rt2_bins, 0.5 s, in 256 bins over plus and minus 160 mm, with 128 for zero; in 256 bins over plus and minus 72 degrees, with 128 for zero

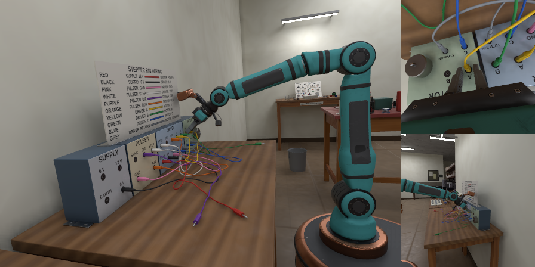R 726 257 120, 70 22 -68, -30 95 0, 25. Camera 3 1161 310, 58 -80 -18, -81 -57 -9

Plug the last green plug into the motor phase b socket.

0 107 120 138 128 128 124 189
